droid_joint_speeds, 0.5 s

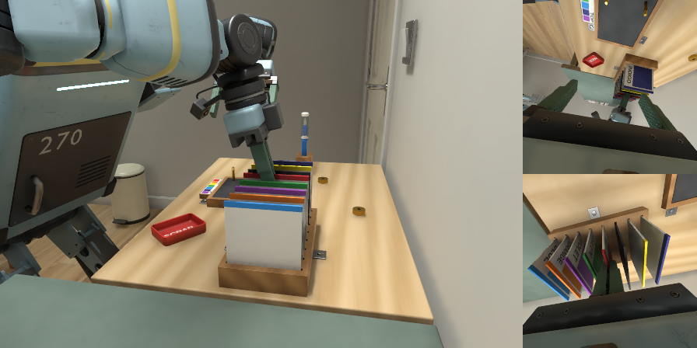R joints 136 19 -100 96 -89 76 -114, 544 -29 122, 25 7 -97, -21 98 1, 2. L joints 148 69 -106 132 119 -48 -22, 406 152 194, 15 -70 -70, 98 21 0, 110. Torso joints 358. Base. Camera 755 -526 320, -39 86 -33, 91 40 -2

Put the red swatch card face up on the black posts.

[0.26, 0.07, 0.15, 0.09, 0.27, 0.21, 0.01, 1.00, 0.00, 0.00, 0.00, 0.00, 0.00, 0.00, 0.00, 0.00, 0.000, 0.000, 0.000, 0.000]
